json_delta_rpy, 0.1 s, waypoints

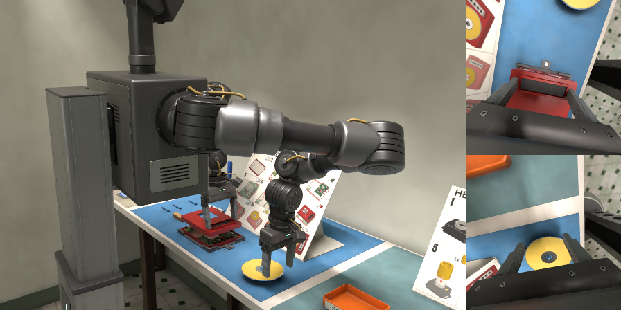R 326 -206 55, 0 5 -100, -100 -9 0, 76. L 329 88 78, 2 -17 -99, -100 -9 -1, 95. Base. Camera -322 -976 622, 53 81 -25, 84 -54 1

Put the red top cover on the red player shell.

{"right": {"position": {"x": -0.2, "y": 0.5, "z": 0.9}}, "left": {"position": {"x": 0.3, "y": 1.4, "z": -9.4}, "rotation": {"roll": -0.1, "pitch": -0.1, "yaw": 0.2}, "grip": 0.77}, "base": {"forward": -0.1, "left": 0.0, "turn_left": -0.1}}
